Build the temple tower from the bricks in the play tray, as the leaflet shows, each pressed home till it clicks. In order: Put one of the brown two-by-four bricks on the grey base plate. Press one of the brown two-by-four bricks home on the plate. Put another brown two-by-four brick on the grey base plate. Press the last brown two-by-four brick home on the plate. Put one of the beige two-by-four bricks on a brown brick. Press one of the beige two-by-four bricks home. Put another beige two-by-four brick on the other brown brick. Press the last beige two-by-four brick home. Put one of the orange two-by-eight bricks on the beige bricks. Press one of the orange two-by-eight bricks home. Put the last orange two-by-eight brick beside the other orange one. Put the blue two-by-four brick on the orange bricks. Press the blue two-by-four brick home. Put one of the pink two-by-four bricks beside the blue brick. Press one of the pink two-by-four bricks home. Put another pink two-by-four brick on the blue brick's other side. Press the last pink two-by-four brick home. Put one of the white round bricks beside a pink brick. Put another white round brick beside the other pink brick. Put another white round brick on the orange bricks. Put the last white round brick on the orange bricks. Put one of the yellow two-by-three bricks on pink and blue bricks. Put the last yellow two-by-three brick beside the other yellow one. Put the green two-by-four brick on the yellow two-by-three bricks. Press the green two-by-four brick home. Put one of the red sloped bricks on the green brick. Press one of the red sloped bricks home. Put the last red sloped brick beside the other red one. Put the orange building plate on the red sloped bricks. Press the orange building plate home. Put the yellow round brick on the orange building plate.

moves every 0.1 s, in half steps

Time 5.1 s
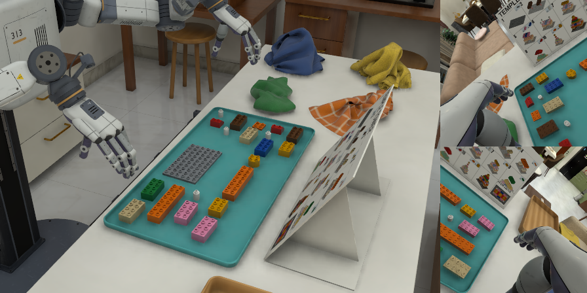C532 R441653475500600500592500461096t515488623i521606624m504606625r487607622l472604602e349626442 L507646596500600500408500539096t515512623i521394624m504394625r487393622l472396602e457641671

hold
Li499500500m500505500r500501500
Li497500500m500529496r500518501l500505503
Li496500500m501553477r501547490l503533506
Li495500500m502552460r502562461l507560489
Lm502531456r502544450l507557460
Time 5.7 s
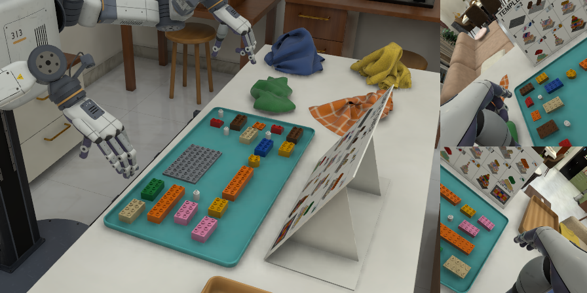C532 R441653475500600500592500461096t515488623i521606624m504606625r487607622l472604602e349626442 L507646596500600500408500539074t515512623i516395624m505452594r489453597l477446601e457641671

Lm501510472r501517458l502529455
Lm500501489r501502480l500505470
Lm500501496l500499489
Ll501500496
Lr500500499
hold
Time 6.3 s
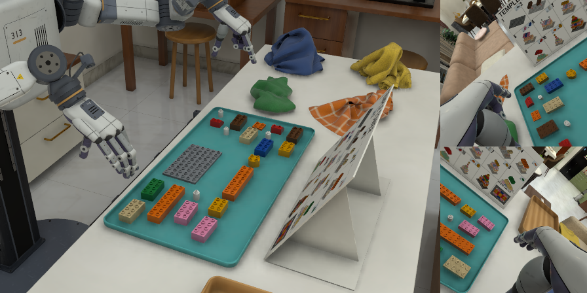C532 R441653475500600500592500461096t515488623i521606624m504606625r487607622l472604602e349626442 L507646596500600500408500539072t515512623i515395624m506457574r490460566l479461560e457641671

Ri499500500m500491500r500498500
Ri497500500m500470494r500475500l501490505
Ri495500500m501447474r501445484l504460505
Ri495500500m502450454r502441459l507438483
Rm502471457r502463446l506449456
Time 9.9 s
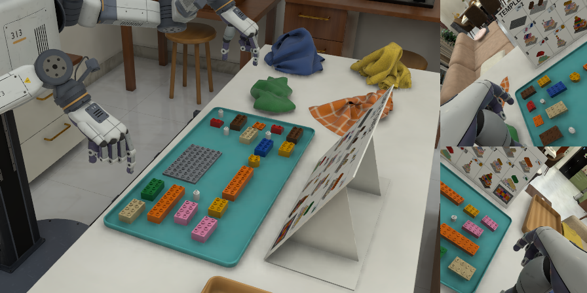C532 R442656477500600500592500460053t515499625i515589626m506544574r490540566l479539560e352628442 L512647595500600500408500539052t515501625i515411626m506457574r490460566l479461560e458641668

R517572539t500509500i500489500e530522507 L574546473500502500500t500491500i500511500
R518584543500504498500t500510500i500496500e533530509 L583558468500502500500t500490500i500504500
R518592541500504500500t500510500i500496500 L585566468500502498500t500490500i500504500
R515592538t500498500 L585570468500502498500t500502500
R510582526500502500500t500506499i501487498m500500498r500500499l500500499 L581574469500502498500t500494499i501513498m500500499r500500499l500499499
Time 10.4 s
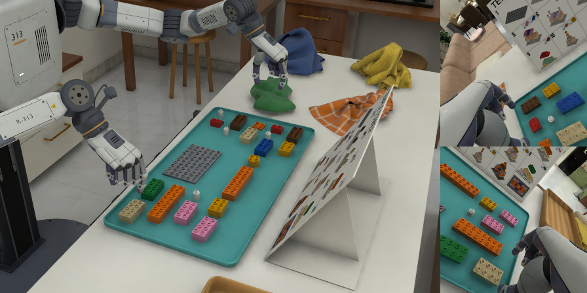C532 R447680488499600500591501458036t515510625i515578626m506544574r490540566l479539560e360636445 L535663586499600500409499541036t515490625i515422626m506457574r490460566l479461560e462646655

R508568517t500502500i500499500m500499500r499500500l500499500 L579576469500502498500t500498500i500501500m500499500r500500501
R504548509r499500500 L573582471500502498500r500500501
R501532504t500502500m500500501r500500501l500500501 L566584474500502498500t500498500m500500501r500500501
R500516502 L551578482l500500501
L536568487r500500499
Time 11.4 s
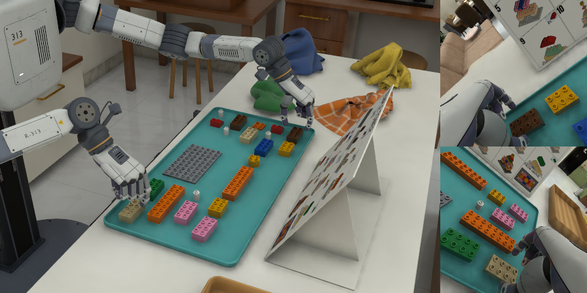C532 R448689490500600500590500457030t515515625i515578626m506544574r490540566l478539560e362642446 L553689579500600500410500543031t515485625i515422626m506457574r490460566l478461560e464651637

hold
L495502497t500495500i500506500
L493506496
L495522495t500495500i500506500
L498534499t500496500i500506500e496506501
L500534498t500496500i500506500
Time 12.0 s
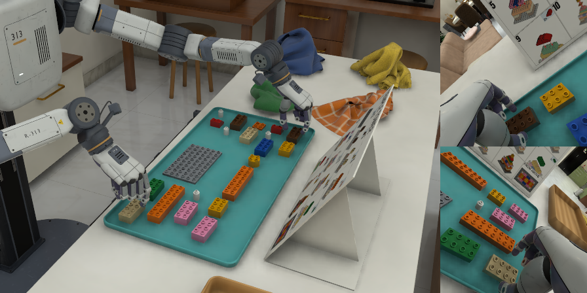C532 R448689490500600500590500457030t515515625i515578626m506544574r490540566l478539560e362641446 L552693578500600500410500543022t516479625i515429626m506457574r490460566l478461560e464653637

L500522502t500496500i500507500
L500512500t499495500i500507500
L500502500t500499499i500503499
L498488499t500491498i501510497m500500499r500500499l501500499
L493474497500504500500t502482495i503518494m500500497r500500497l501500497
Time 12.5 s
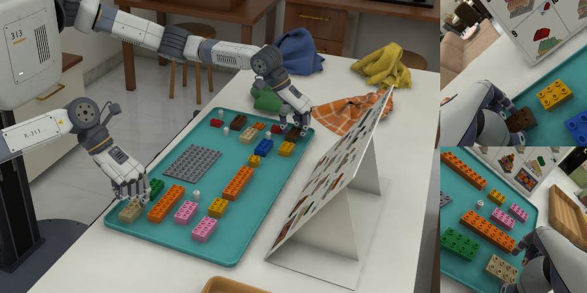C532 R448689490500600500590500457031t515515625i515578626m506544574r490540566l478539560e362641446 L552695578500600500410500543017t515477624i515434626m506457574r490460566l478461560e463653637

L475462491500518500500t502475493i503522492
L453460484500532500500t502476493m500500497r500500497l501500497
L433468479500544500500i504522492m500500497r500500497l501500498
L420476474500554500500m500500497l500500498
L415486471500558500500m500500497r500500497l500500498
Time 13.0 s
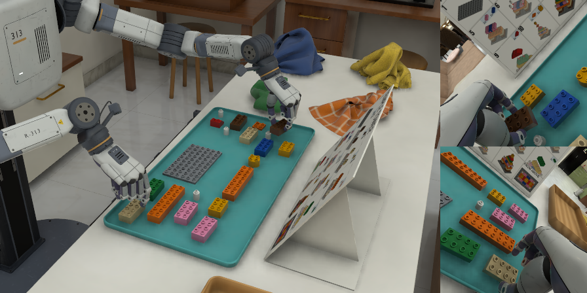C532 R448689490500600500590500457031t515515625i515578626m506544574r490540566l478539560e362641446 L539687574500600500426500567015t515475624i517435626m506457569r490460561l479460555e462654645

L413490469500560502500
L413494469500560502500i502523492m500500497r500499497l500499498
L413496469500560502500
L413500469499560502500t503477493m500500497l500499498
L415500469499560502500
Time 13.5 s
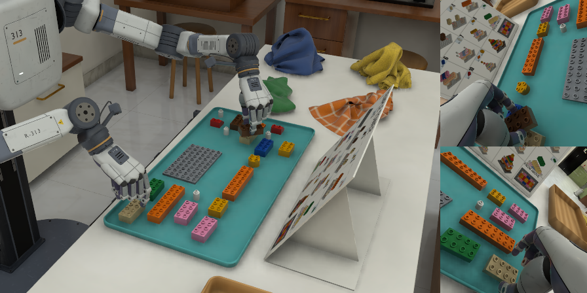C532 R448689490500600500590500457031t515515625i515578626m506544574r490540566l479539560e362641446 L519685567501600500465500594015t515475624i517435626m506457566r490459558l478459553e460657649

L413504469500558502500m500499498r500499499l500499498
L413506469500558500500
L413508469500560500500
L415508469500558502500t503477493m500499499r499499499e502504483
L426510472500550502500
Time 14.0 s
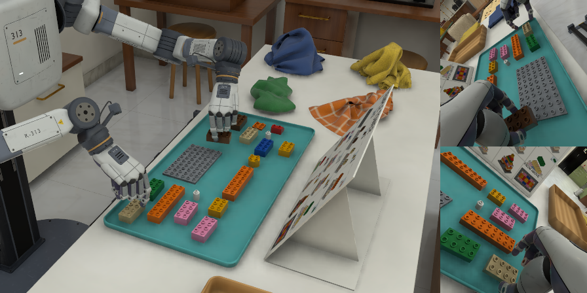C532 R448689490500600500590500457031t515515625i515578626m506544574r490540566l478539560e362641446 L495687558501600500521500598016t515475624i517435626m506455563r490458557l478458551e459660646

L442510479500540502500
L458510485499530502500
L473510490499518502500
L486508495500508502500
hold
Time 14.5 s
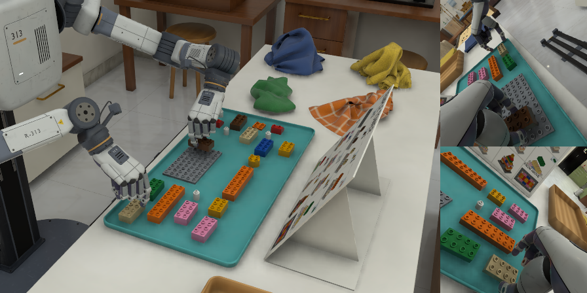C532 R448689490500600500590500457031t515515625i515578626m506544574r490540566l478539560e362641446 L485689555500600500543500590016t515475624i517435626m506455563r490458556l478458551e459661643

Lt504477493r500499500
L500500500500500500500
hold
L502506500498498500500
L503516497496494501500
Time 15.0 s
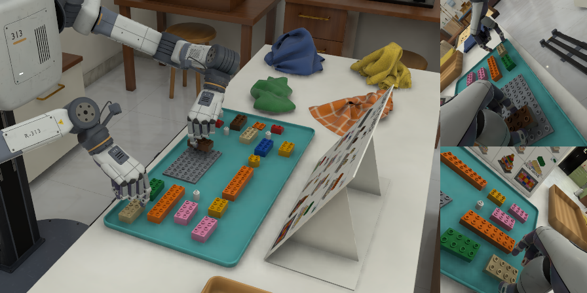C532 R448689490500600500590500457031t515515625i515578626m506544574r490540566l478539560e362641446 L484689555500600500543500590016t517475624i517435626m506455563r490457556l478458551e459661643

L503522497496492501500
L501520498
L500512498
L499508496
hold
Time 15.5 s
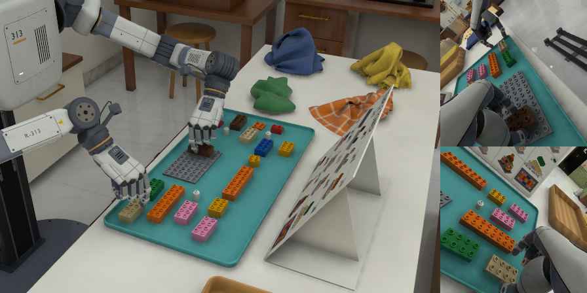C532 R448689490500600500590500457031t515515625i515578626m506544574r490540566l478539560e362641446 L485693554499600498540502592016t517475624i516435626m506455563r490457556l478458551e458663644

L504502501
L505502503
L501502506
L497502505
L494502501
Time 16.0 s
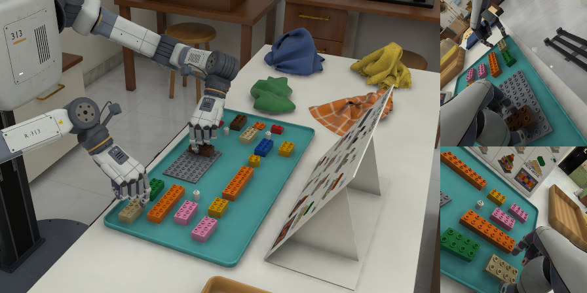C532 R448689490500600500590500457031t515515625i515578626m506544574r490540566l478539560e362641446 L485693554499600498540502592016t517475624i516434626m506455563r490457556l478458551e458663644

hold
L499504496
L501504496
L502506500t501478494
L502508501
L502510501
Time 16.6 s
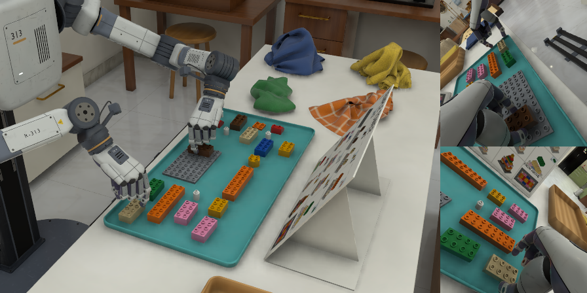C532 R448689490500600500590500457031t515515625i515578626m506544574r490540566l478539560e362641446 L485694554499600498540502592016t518475624i516435626m506455563r490457556l478458551e458664644

hold
L502510501
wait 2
L502502501
L502494501500502500500
L502492501500506500500
L500494502499510502500
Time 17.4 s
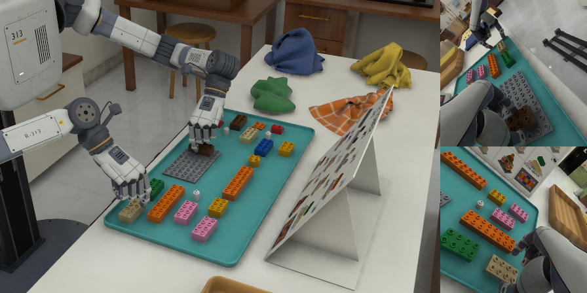C532 R448689490500600500590500457031t515515625i515578626m506544574r490540566l478539560e362641446 L485693555499600498542502591016t517475624i516435626m506455563r490457556l478458551e458663644

L498500500499510502500
L498504500
L500504498
L499504496
L501504498
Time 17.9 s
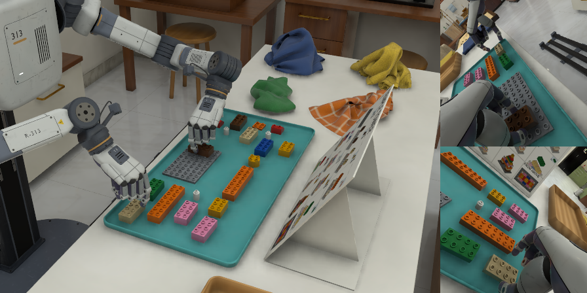C532 R448689490500600500590500457031t515515625i515578626m506544574r490540566l478539560e362641446 L485693554498600497545503589016t517475624i516435626m506455563r490457556l478458551e458663643

L504502501
L503502503
L501502506
L497502503
L494502499
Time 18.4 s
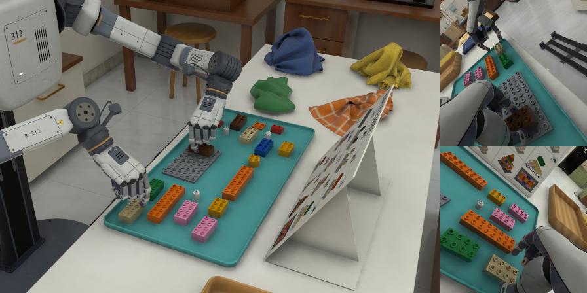C532 R448689490500600500590500457031t515515625i515578626m506544574r490540566l479539560e362641446 L485693555498600497545503589016t517475624i516435626m506455563r490457556l478458551e458663643

L495502497
L499502496
L501504498
L504506501
L502508501
L502510501
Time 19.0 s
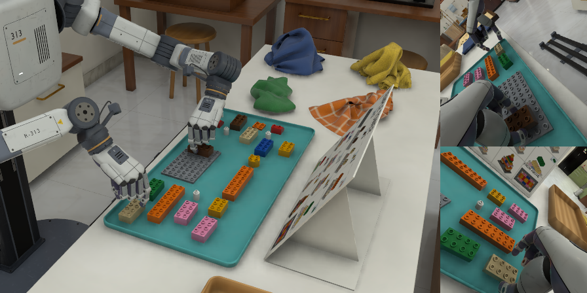C532 R448689490500600500590500457031t515515625i515578626m506544574r490540566l478539560e362641446 L485694555498600497545503589016t517475624i516435626m506455563r490457556l478458551e458663643

hold
Lt500478493
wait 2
L502506501t500489498i501512497
L502502500t500500501i500501500
L502498500t500502500i500498500
L502492500t500504500i500496500
L502478501t499510499i500488499m500501503r500501502l500501501
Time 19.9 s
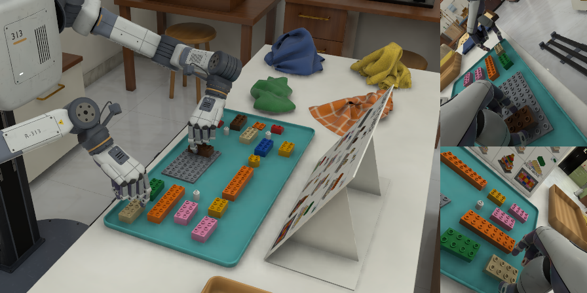C532 R448689490500600500590500457031t515515625i515578626m506544574r490540566l478539560e362641446 L485693555498600498545503589021t517479624i516431626m506455563r490457556l478458551e458663643

L503466505t499510500i500488500m500501506r500500504l501503503
L515476527t499504500i499493500r500501504l501502505
L525492547t499500500m500500506r500503504
L522510542t499498500m500500505r500502504l500500502
L508520519m500501505r500501505l500500502
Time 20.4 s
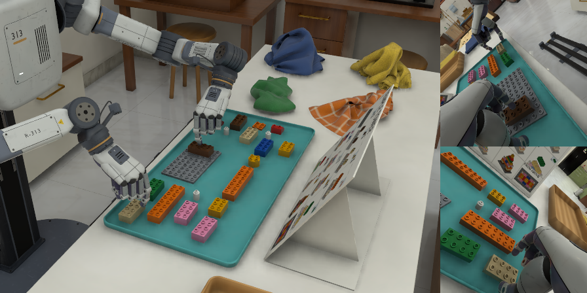C532 R448689490500600500590500457031t515515625i515578626m506544574r490540566l478539560e362641446 L489690562498600497545503589031t515485624i515422626m506456572r490460563l478461556e458661647

L503530505
L503534503502500500500l500500502
R500502500 L504544507
L506548509l501500502
L506548509
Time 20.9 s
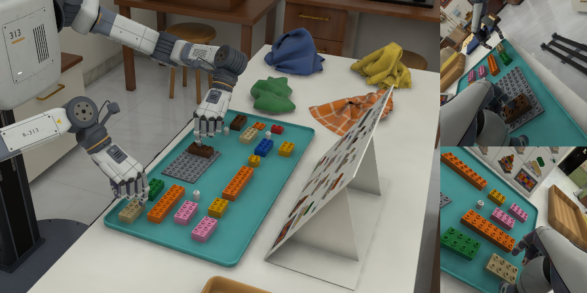C532 R447689490500600500590500457031t515515625i515578626m506544574r490540566l478539560e362641446 L489692562498600494545507589031t515484624i515420625m506457574r490460566l479461559e457663648

hold
L503546503i500503500
Li500504501
hold
hold
L502520501i500504501
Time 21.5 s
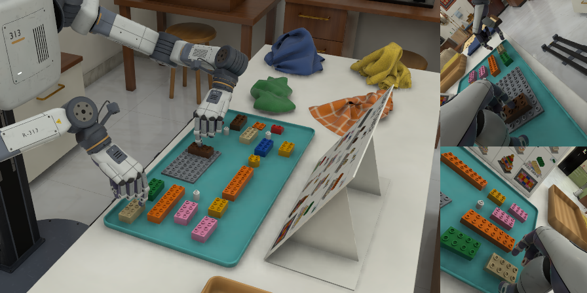C532 R447689490500600500590500457031t515515625i515578626m506544574r490540566l478539560e362641446 L489692562497600493545508589031t515484624i515420625m506457574r490460566l479461559e457663648

L501498498i500505501
L501484496
L500476500505498497500
L501474506503492497500i500499500
L505478511501484498500
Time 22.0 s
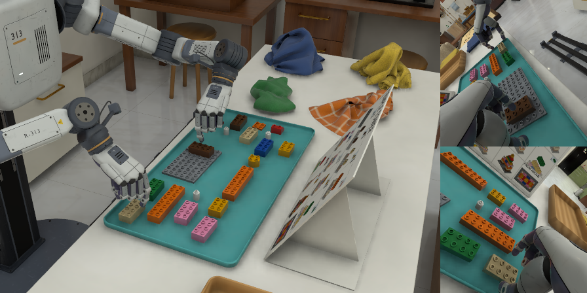C532 R448689490500600500590500457031t515515625i515578626m506544574r490540566l478539560e362641446 L489688563498600497543503590029t515484624i515425626m506457574r490460566l479461559e458661648

L512484518502474500500i500498500e497488531
L519490526500464500500
L525492535500454500500i500499500
L526494541500446500500
L528496543502442500500
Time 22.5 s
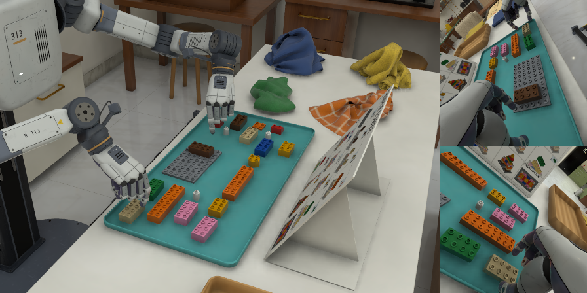C532 R448689490500600500590500457031t515515625i515578626m506544574r490540566l478539560e362641446 L494685570499600498511502599030t515484624i515422626m506457574r490460566l479461559e456659659

L528498543500442500500
L528500541500442500500
L528502543500442500500
L528502541502442500500
L528504543502442500500
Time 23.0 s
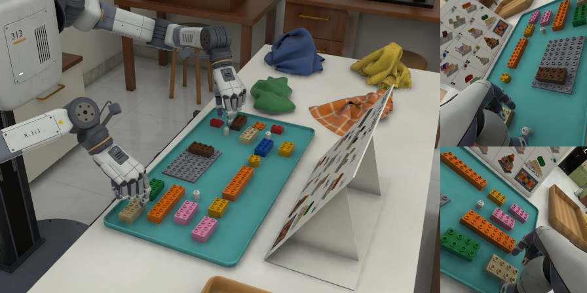C532 R448689490500600500590500457031t515515625i515578626m506544574r490540566l478539560e362641446 L502685581500600498460501592030t515484624i515422626m506457574r490460566l479461559e450658670

L528504543502442500500
L528506541500442500500
L530508542500442500500
L528510541500444502500
L525510535502450501500
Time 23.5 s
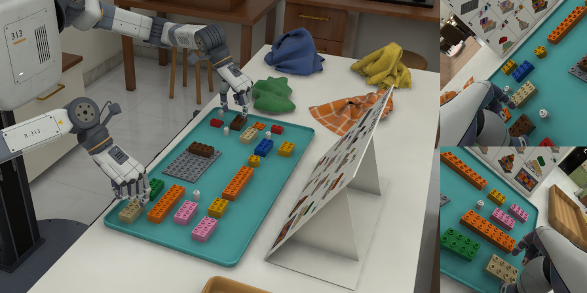C532 R448689490500600500590500457031t515515625i515578626m506544574r490540566l478539560e362641446 L510687592500600499418500557030t515484624i515422626m506457574r490460566l479461559e447658675

L519510528502458500500
L513510520500472500500
L509512512500484500500
L506508507502492500500
hold
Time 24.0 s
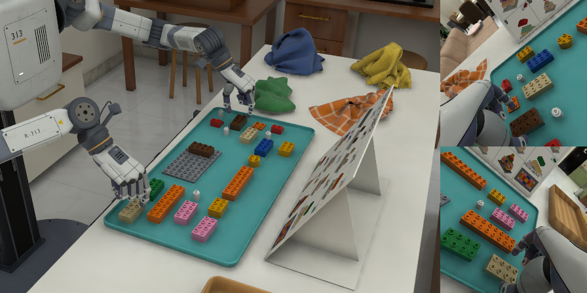C532 R448689490500600500590500457031t515515625i515578626m506544574r490540566l478539560e362641446 L513689597500600500408500540030t515484624i515422626m506457574r490460566l479461559e447659675

hold
L500500498500500500500
hold
Lt500495500i500506500
L500502500
L500514500500498500500t500495500i500506500
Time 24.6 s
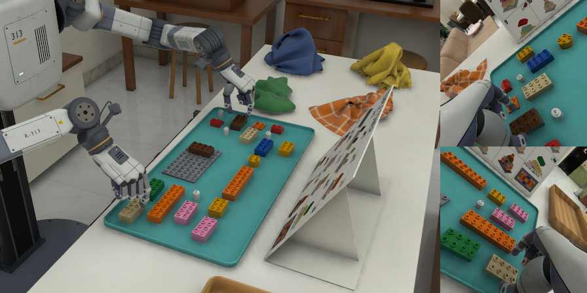C532 R448689490500600500590500457031t515515625i515578626m506544574r490540566l478539560e362641446 L513689596500600500408500540025t515481624i515426626m506457574r490460566l479461559e447660675

L500532500t500496500i500506500
L500538500t500496500i500506500
L500530500t500496500i500507500
L500516500t500496500i500507500
Lt500497499i500505498
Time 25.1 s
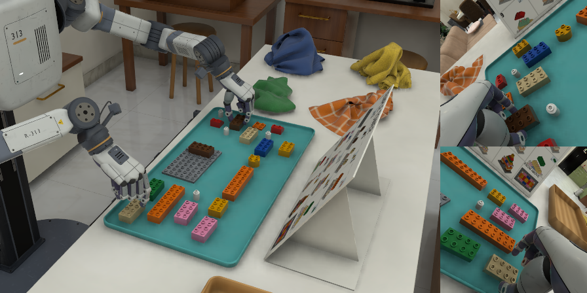C532 R448689490500600500590500457031t515515625i515578626m506544574r490540566l479539560e362641446 L513696596500600500408500539017t515477625i515434626m506457574r490460566l479461559e445662675

L498496500t501488497i502513496m500500498r500500498l500500499
L498480499500502502500t502479494i504520492m500500497r500500497l500500497
L493462489500510500500t502476493i504522492m500500497
L485448471500522500500m500500497r500500497l501499497
L470452450500536500500m500500497r500500497e520482487
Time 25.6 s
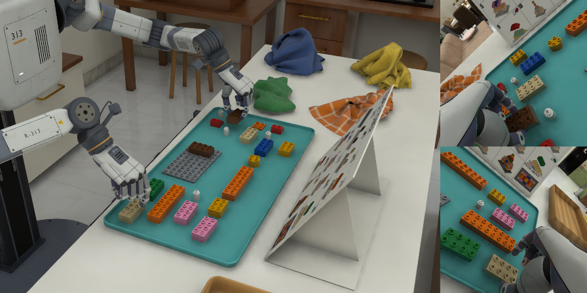C532 R448689490500600500590500457031t515515625i515578626m506544574r490540566l478539560e362641446 L510688592500600500413500549015t515476624i516435625m506457570r490460562l479460556e447660674

L459460429498550500500m500500497l501499498
L455474420500558500500m500500497r500500497l500500498
L452484419500560500500
L452490419500560500500m500500497r500499497l500500498
L452496417499562502500
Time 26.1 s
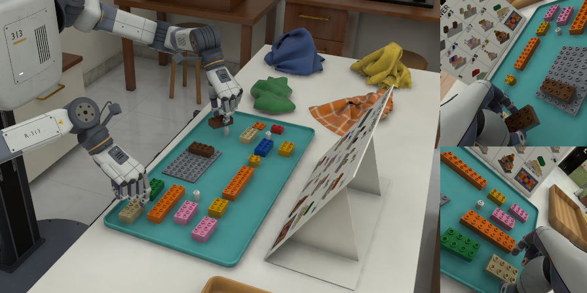C532 R448689490500600500590500457031t515515625i515578626m506544574r490540566l478539560e362641446 L498683572500600500448500585015t515476624i516435625m506457565r490459558l479460553e453659666

L451500415499562502500
L452504417498560500500t503477494m500499498r500499498l500499499
L450506417500560500500
L450508417500562500500
L452510417498562500500t503477493m500499499r499498499l500499499
